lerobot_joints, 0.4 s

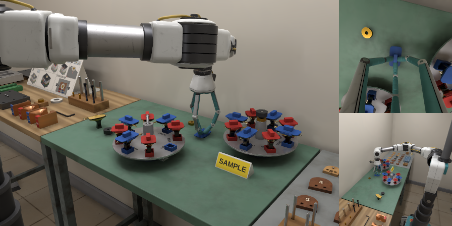R joints 88 35 -97 67 -91 79 -44, 648 -182 21, 0 0 -100, -22 -97 0, 8, tips 0 -12 198, 7 6 199, -8 4 199. Torso joints 327. Base. Camera -133 -880 496, 63 69 -36, 73 -68 -3
{"j1.pos": 87.9, "j2.pos": 34.7, "j3.pos": -96.9, "j4.pos": 67.1, "j5.pos": -90.5, "j6.pos": 79.4, "j7.pos": -44.3, "grip.pos": 4, "thumb_x.pos": 0.0, "thumb_y.pos": -12.0, "thumb_z.pos": 198.3, "index_x.pos": 7.3, "index_y.pos": 6.3, "index_z.pos": 199.5, "middle_x.pos": -8.0, "middle_y.pos": 4.2, "middle_z.pos": 198.6, "t1.pos": 327.4, "forward.pos": 0.0, "left.pos": 0.0, "turn_left.pos": 0.0}

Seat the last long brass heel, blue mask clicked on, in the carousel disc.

{"j1.pos": 92.7, "j2.pos": 34.6, "j3.pos": -96.6, "j4.pos": 73.4, "j5.pos": -88.7, "j6.pos": 83.4, "j7.pos": -35.0, "grip.pos": 0, "thumb_x.pos": 0.0, "thumb_y.pos": -4.1, "thumb_z.pos": 196.3, "index_x.pos": -3.6, "index_y.pos": -5.0, "index_z.pos": 194.5, "middle_x.pos": 2.2, "middle_y.pos": -0.9, "middle_z.pos": 195.5, "t1.pos": 327.3, "forward.pos": 0.1, "left.pos": -0.1, "turn_left.pos": 0.0}
